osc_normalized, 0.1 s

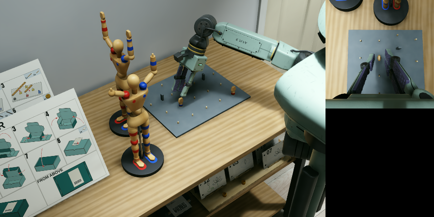R 767 -3 85, 1 44 -90, 100 0 1, 27. Base. Camera -206 700 1058, 63 -40 -66, -57 -82 -5

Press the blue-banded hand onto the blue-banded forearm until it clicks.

[-0.002, 0.001, -0.051, -0.001, 0.010, 0.021, 0.62, 0.000, 0.000, 0.000]
